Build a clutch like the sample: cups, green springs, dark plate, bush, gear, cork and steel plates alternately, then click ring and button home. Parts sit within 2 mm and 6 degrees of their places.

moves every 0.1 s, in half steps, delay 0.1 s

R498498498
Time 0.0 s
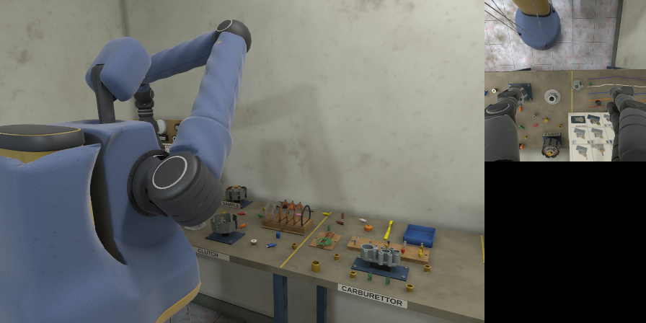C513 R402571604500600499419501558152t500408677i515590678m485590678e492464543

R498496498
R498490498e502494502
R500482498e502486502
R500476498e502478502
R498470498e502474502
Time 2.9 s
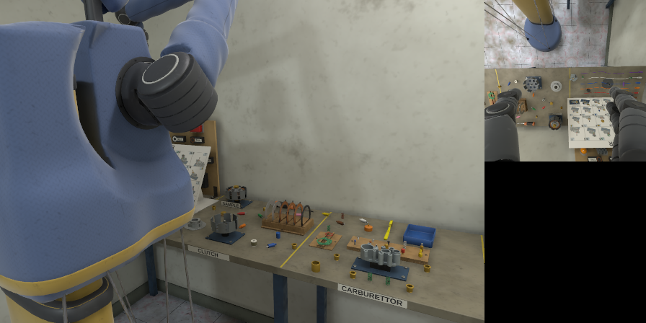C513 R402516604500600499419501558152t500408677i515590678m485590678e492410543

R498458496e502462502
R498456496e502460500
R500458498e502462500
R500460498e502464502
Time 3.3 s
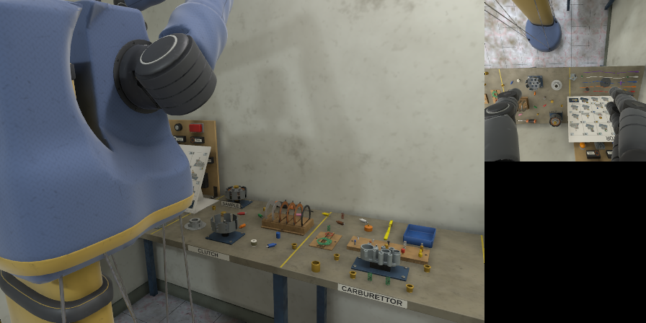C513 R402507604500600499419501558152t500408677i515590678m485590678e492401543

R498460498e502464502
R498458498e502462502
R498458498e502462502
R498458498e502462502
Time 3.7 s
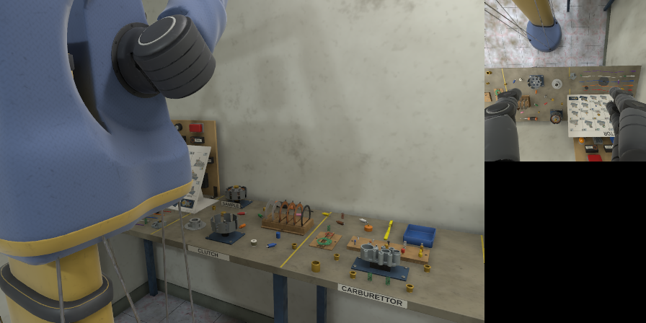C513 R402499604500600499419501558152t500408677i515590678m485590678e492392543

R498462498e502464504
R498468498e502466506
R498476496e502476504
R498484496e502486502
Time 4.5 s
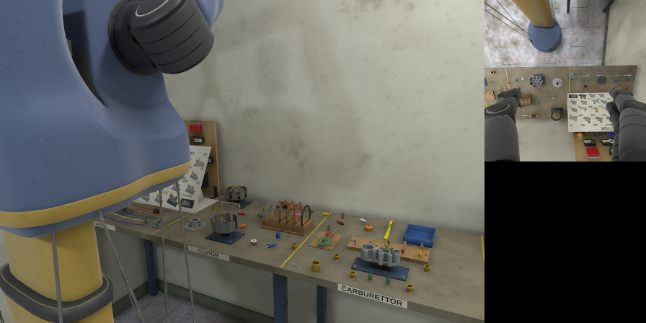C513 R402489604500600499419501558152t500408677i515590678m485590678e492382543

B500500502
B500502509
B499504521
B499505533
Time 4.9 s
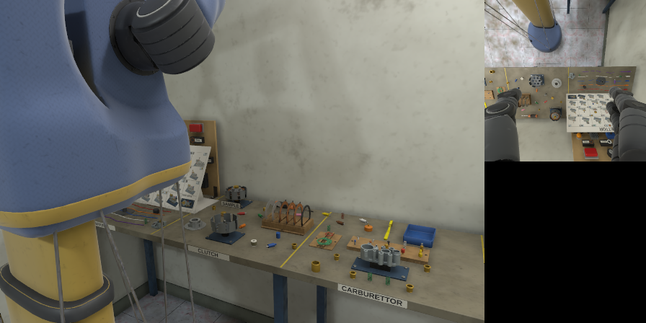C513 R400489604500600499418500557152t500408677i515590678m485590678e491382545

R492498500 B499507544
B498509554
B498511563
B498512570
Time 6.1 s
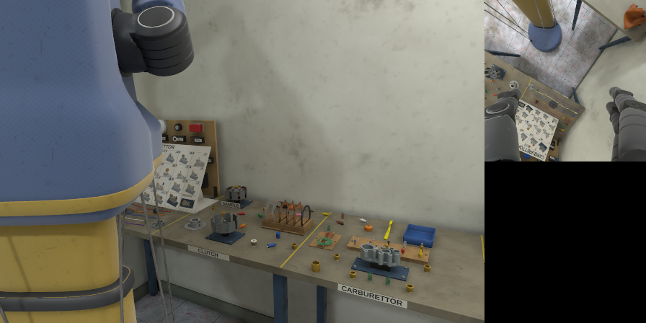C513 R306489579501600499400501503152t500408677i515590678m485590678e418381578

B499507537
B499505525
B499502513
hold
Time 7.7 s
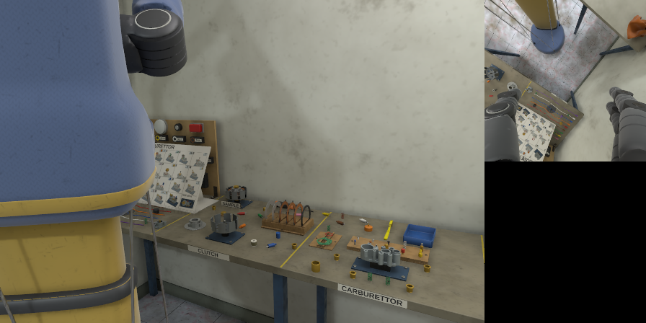C513 R319496574499600497400499499152t500408677i515590678m485590678e422380587

R600524512498508500500e600520526
R600524512496508498500e598520522
R600524514496508498500e598522518
R600524516498508498500e602524514
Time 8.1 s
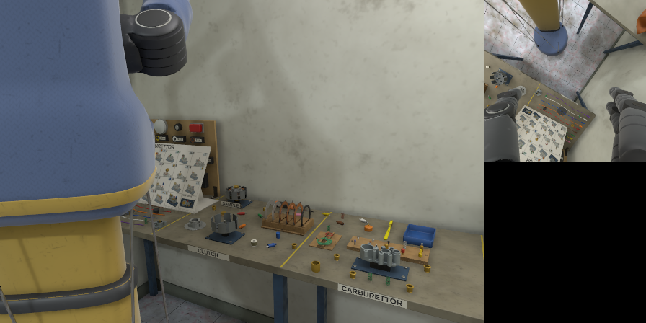C513 R341501577498600495400499505152t500408677i515590678m485590678e445384593

R600526516498508498500e602526508
R600526516498508500500e604526502
R600524516498508500500e604526498
R600524516496508498500e604528494
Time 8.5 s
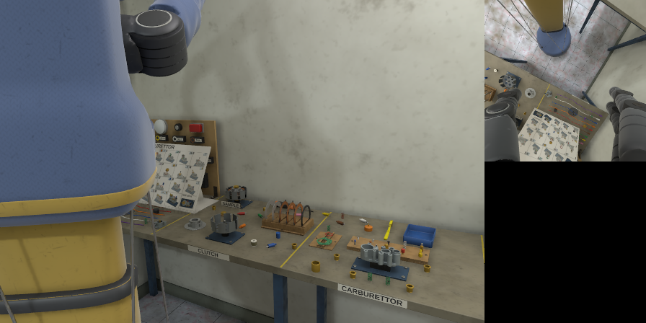C513 R364508581497600494401498511152t500408677i515590678m485590678e468390595

R600524514496508498500e604532488
R600526514498508498500e606532484
R600524516498508498500e604532480
R602524516498508498500e606534474
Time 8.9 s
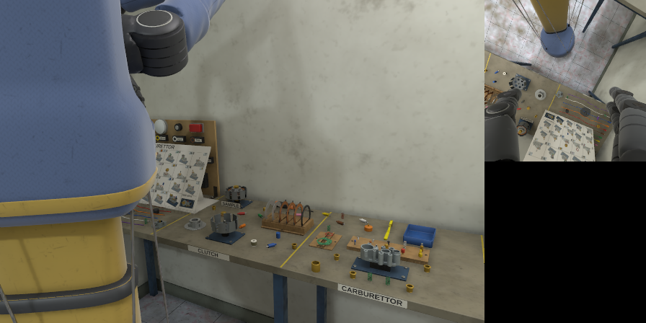C513 R387514585497600491402498517152t500408677i515590678m485590678e491396593

R600524514498506500500e605536466
R600524514498508500500e603538462
R602524516498508498500e601540458
R600524516498508498500e595542456
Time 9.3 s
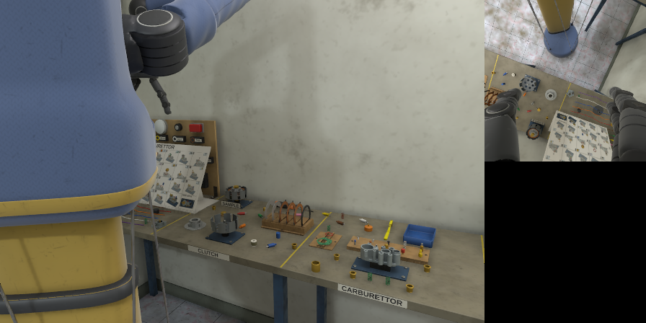C513 R409519589495599489403498523152t500408677i515590678m485590678e515404586

R600524516498508498500e593542452
R602524516498508498500e593542446
R600524514498508498500e587546444
R602524514498508498500e581548441
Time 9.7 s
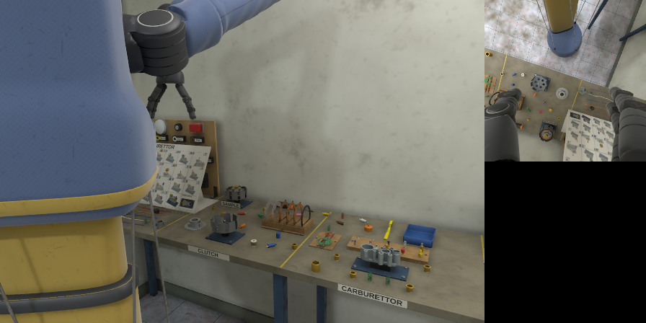C513 R432525593494599487404498529152t500408677i515590678m485590678e535413575

R602524516498508498500e571528435
R602524516500508498500e561514431
R600524516500508498500e559524435
R600524516498508498500e559542441
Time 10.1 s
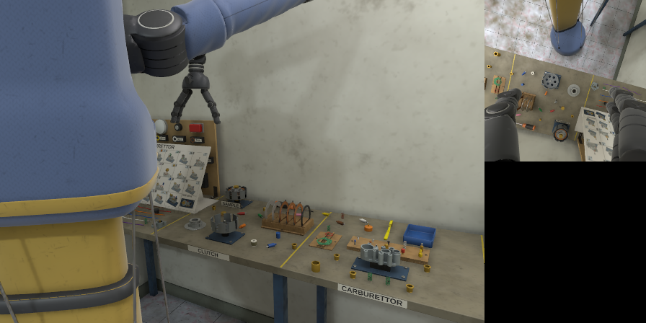C513 R455531597493599486406498534152t500408677i515590678m485590678e552420561

R600524516498508498500e555548443
R602524516498508498500e551548443
R604522516498508498500e547546445
R602522516500508498500e541544447
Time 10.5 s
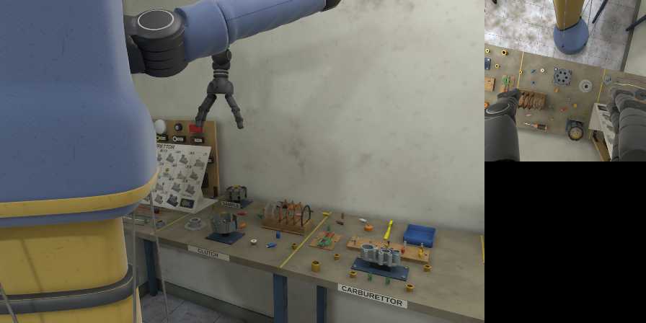C513 R477537601491598484408498540152t500408677i515590678m485590678e564429548

R602522516500508498500e535542451
R602524516498508498500e531542457
R600522518498508498500e525530460
R602524518498508496500e519518466
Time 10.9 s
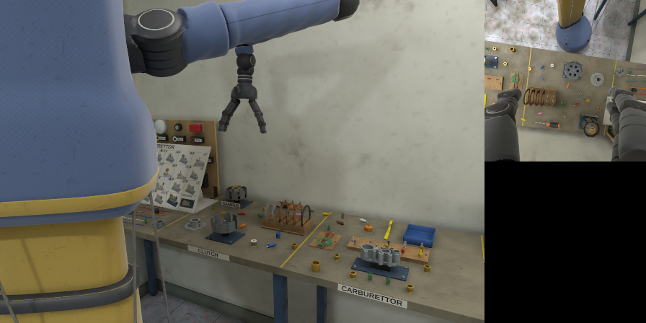C513 R500543605489598483411498546152t500408677i515590678m485590678e573438536

R598520516498506496500e512512474
R578516511500506498500e508504478
R558510509500504498500e504502488
R532502505e502502496
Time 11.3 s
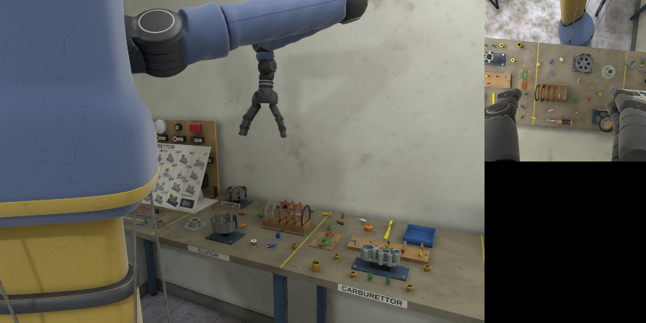C513 R519549608488598482413499550152t500408677i515590678m485590678e576441530

hold
hold
hold
hold
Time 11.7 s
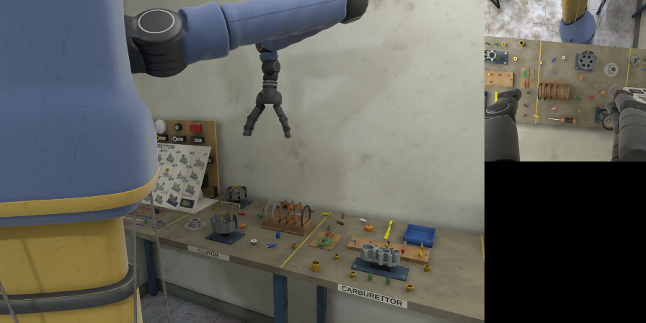C513 R522549609489598482413500550152t500408677i515590678m485590678e576441529

hold
R496496498
R494494496
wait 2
R498496498
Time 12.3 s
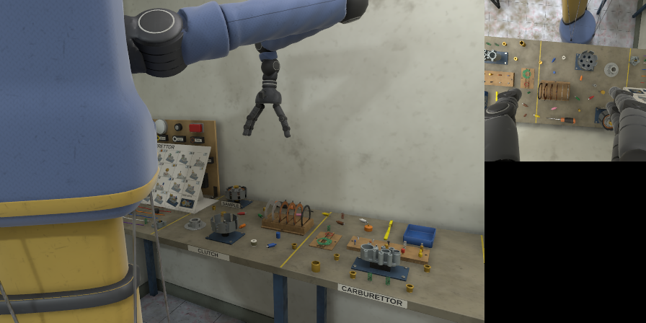C513 R521549609489598482413500550152t500408677i515590678m485590678e576441529

hold
R490506496
R472532494504502498500
R456558491506502496500e496510516
R444576489508500494500e494510524
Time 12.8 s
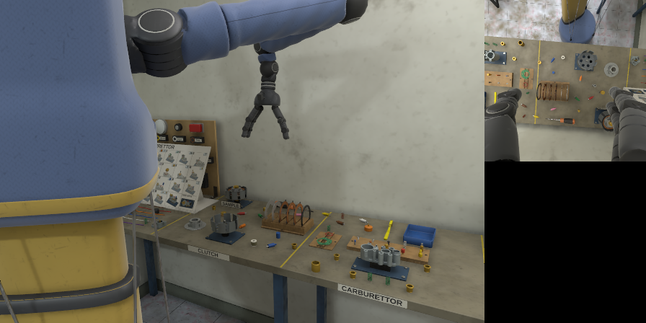C513 R519552608490598483414500551152t500408677i515590678m485590678e576442530

R438586489508500494500e493516530
R436590489508500496500e489518538
R436590489510500498500e483518544
R436590487510500496500
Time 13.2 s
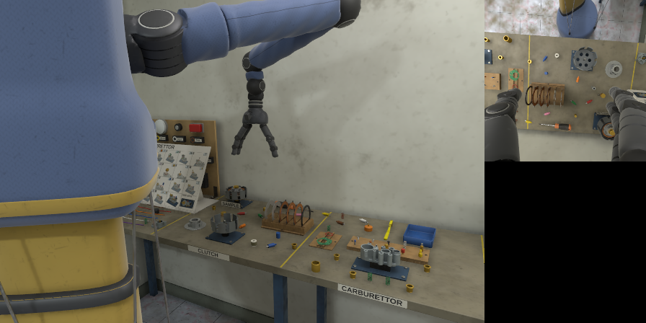C513 R507570606494599487414501551152t500408677i515590678m485590678e573444538

R436590485510500496500
R436588487510500498500e475528556
R436588489510500498500e469528563
R436588489510502496500e463536569
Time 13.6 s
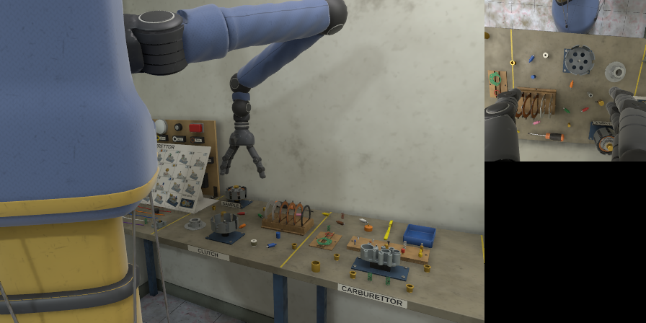C513 R494591604497600493414501551152t500408677i515590678m485590678e566447552

R440582489510502496500e467546561
R452566489508500498500e485564534
R466542491e502562508
R484520494e508536496
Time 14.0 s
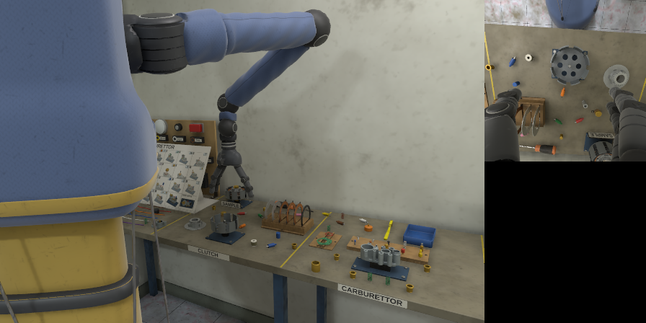C513 R482609602501600499414501551152t500408677i515590678m485590678e559456566

R496502496e508512492
R498496498502500500500e506506492
Re504508494
hold
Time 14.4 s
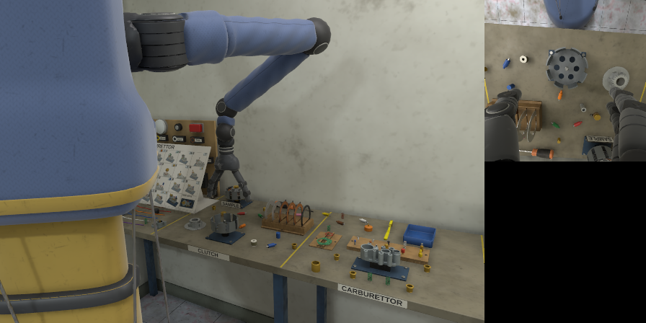C513 R480612601500600500414500551152t500408677i515590678m485590678e559461566

hold
hold
hold
hold
hold
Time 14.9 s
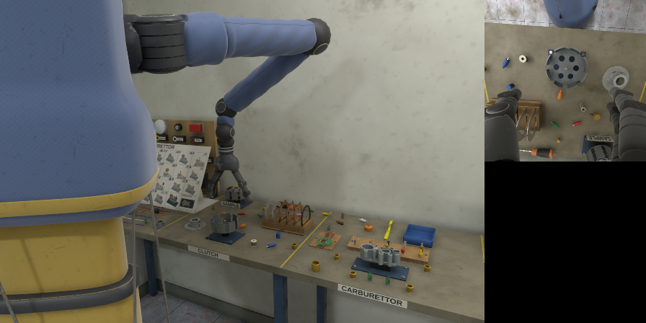C513 R480611602500600500414500551152t500408677i515590678m485590678e559461566

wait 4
Rt500498497i500506497m500498499
Rt500506502i500506498m500492502
Rt500533510m500491502
Rt500535510m500489502
Rt500538507m500491501
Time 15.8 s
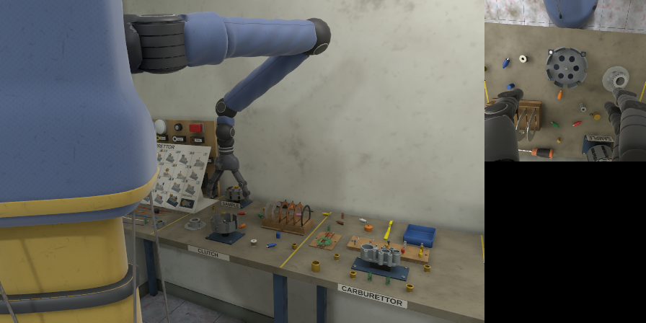C513 R480611602500600500414500551150t500417680i515596676m485584679e559461566

Rt500543499i500499500m500492500
Rt500542495m500492500
Rt500541490m500492500
Rt500539483m500492499
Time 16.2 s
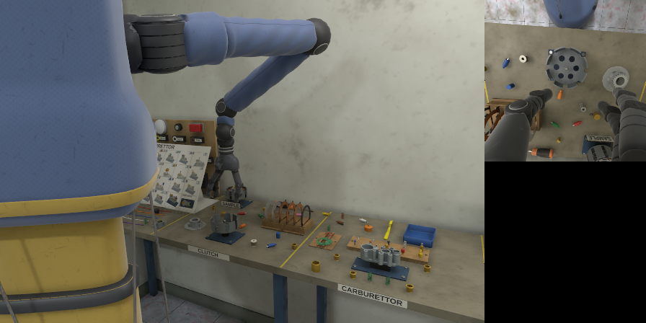C513 R480611602500600500414500551090t500471684i515595676m485572680e559461566

Rt500537478m500492499
Rt500532474m500492498
Rt500522475m500494499
R500498494500502500500t500514477
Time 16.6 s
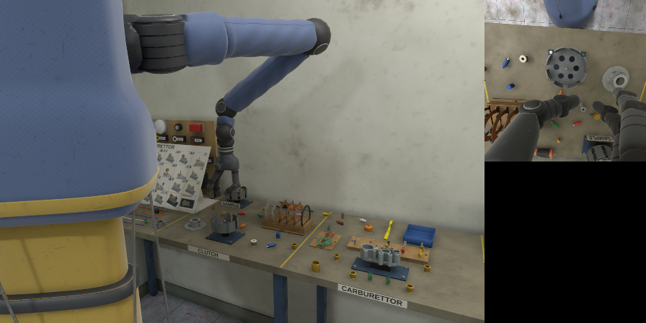C513 R480611602500600500414500551038t500518661i515595676m485562679e559461566

R516502474500512500500t500508481e531532459
R535510451500526500500e555558423
R551516431500536500500t500500490
R559516425500542498500e562556391
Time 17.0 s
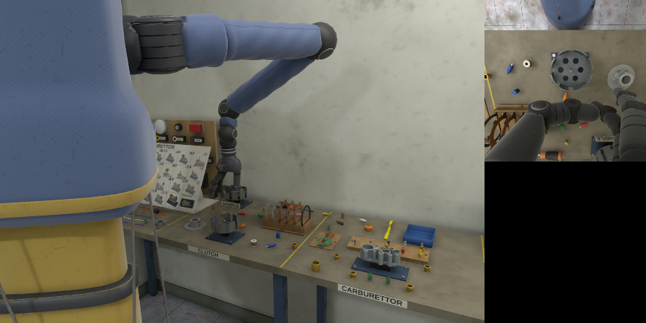C513 R484613596500600499420501560021t500533634i515595676m485559679e565467558

R559518423500544498500t500498496e558548387
R561518421500546498500t500499496e548524393
R555518425500546498500t500499495e540510403
R553520427500546498500e534512403
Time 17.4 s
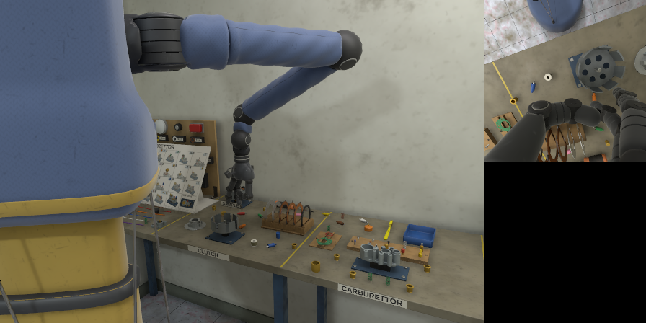C513 R497617581501600499443501582023t500532628i515595676m485559679e577475536

R555520431500546498500t500500498e532506403
R555520431500546500500
R551518437500544500500t500500501
R551518437500544498500
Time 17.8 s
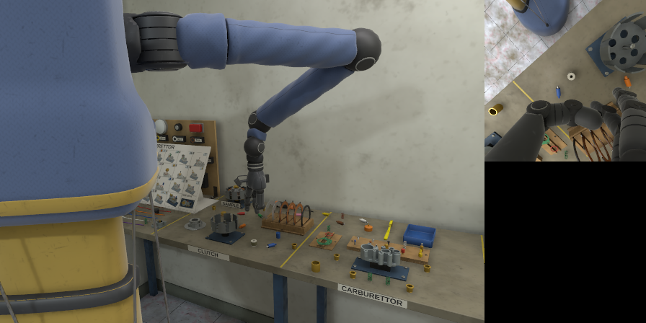C513 R510622566501600499475501597023t500532624i515595676m485559679e583477515

R551518441500544498500t500499498
R551518443500544500500t500499497
R553518447500546500500
R551520449500544498500
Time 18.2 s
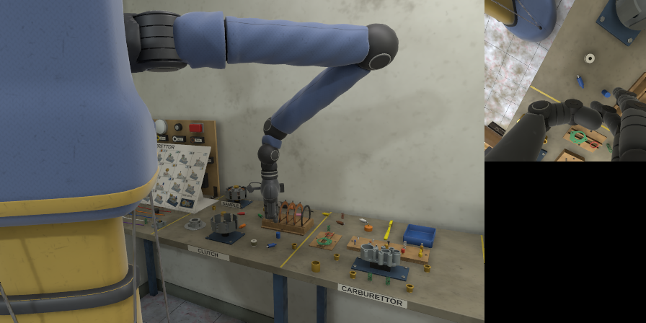C513 R521626553501600498509502600024t500531623i515595676m485559679e587476497

R545532455500542498500
R539542463500536498500t500500501
R526548476500522500500
R510546490t500501502
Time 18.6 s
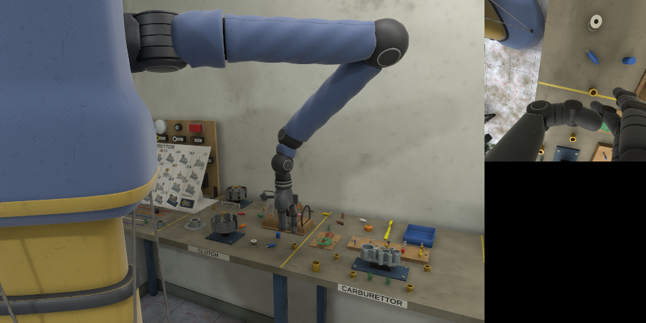C513 R532634544502600497540502592024t500531622i515595676m485559679e587476487

R500528496t500501502
Rt500501503
Rt500500501
Rt500499498
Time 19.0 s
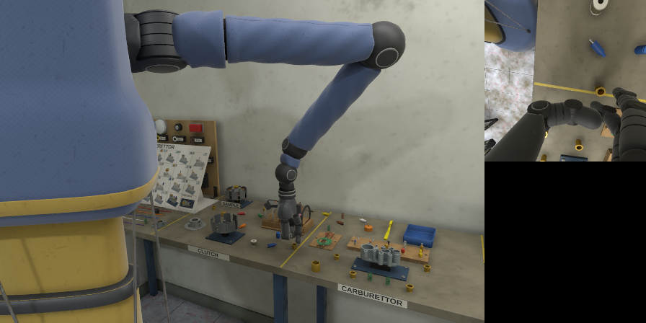C513 R534641543501600497543502590023t500532625i515595676m485559679e587476491

Rt500499497
R498502500t500499497
R496506500
R494508500
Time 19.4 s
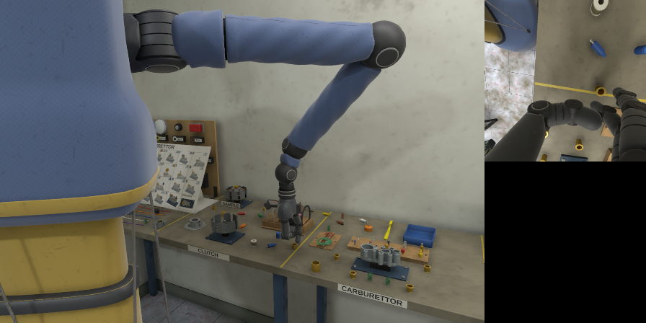C513 R534641542501600497543502590024t500531622i515595676m485559679e587476491

R492506500t500500501
R492506498
R494506498t500501502
R496508498t500501502
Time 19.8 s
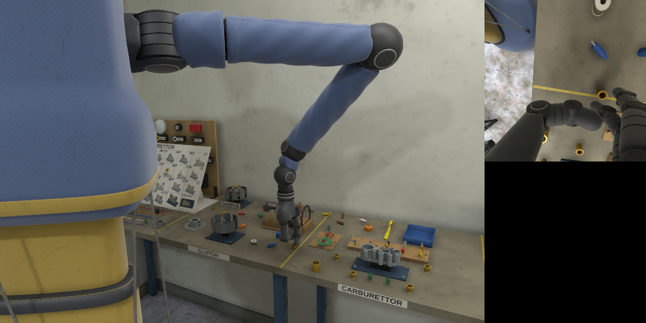C513 R532643543501600497543502590024t500531623i515595676m485559679e587477494

R496508498t500501503
R496508498t500500501
R498508498t500499498
R498508498t500499497
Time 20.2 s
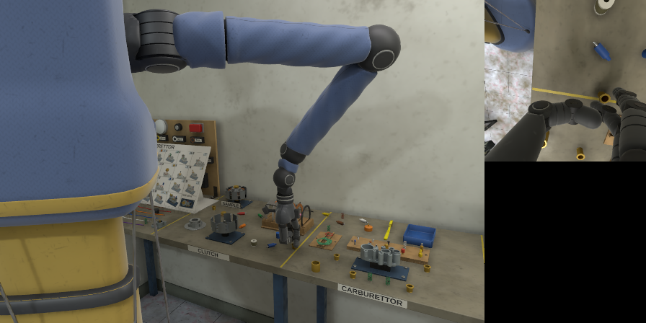C513 R532645543501600497543502590023t500532625i515595676m485559679e587478497

R498506498t500499497
R498504498
R498504498
R498502500t500500501
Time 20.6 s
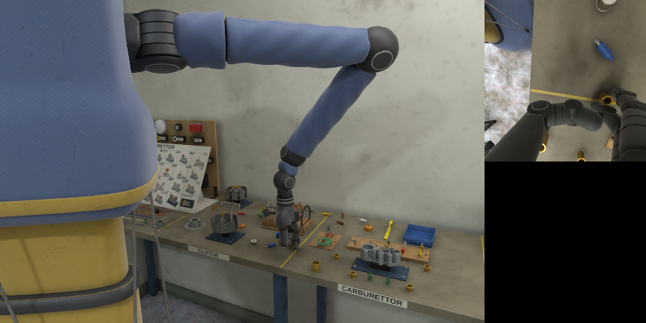C513 R532647542501600497543502590024t500531622i515595676m485559679e586478499

R500500500
Rt500501502
R500500498t500501502
R500500498t500501503
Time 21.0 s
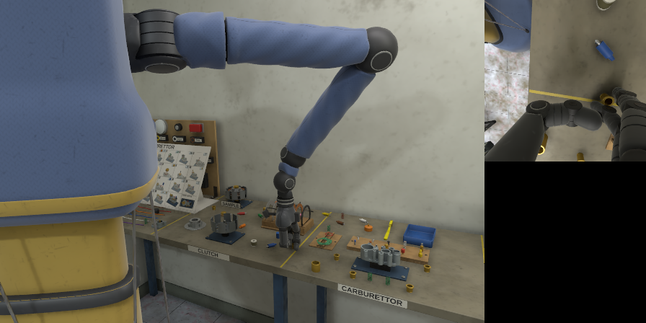C513 R532648543501600497543502590023t500531623i515595676m485559679e586479499

R498496498t500500501
Rt500499498m500500499
Rt500499497
hold
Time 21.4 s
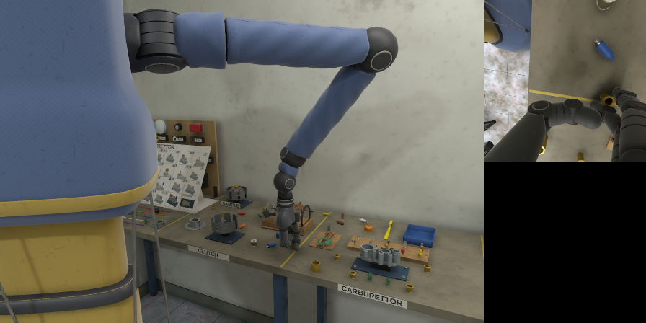C513 R532648543501600497543502590023t500531623i515595676m485558678e586479499

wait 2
Rm500500501
R498496498t500500501
R496494498t500501502
R496494498t500501502
Rt500501502
